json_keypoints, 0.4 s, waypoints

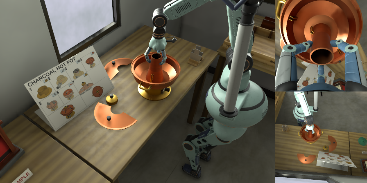R 356 186 1065, 1 1 -100, -32 95 1, 54, tips 0 -33 146, 31 18 146, -32 18 146. Base. Camera -180 1103 1888, 41 -57 -71, -81 -59 0
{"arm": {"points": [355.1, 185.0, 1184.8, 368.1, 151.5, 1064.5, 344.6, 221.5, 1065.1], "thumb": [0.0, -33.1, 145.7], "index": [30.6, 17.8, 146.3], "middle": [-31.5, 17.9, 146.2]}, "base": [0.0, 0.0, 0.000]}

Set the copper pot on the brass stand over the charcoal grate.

{"arm": {"points": [354.5, 183.1, 1178.3, 364.9, 157.5, 1057.9, 345.7, 213.2, 1058.8], "thumb": [0.0, 0.0, 129.1], "index": [-11.5, -5.3, 119.2], "middle": [12.4, -4.4, 119.2]}, "base": [-0.1, 0.1, 0.000]}
